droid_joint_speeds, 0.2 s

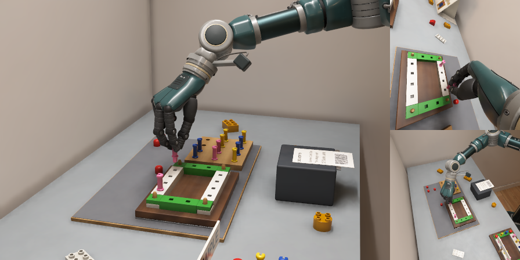R joints 89 118 -103 84 122 -45 -49, 276 -658 99, 5 0 -100, 100 -2 5, 0, tips 15 39 124, 24 52 125, 6 54 125, -10 43 56, -22 42 51. Torso joints 669. Base. Camera 829 74 443, -60 -73 -33, -77 64 0

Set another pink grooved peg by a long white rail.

[0.04, -0.02, -0.12, -0.02, 0.04, 0.07, -0.06, 1.00, 0.003, -0.005, 0.003, 0.000, 0.000, 0.000, -0.003, -0.007, -0.003, 0.000, 0.000, 0.000, 0.000, 0.000, 0.000, 0.000, 0.000, 0.000, 0.00]
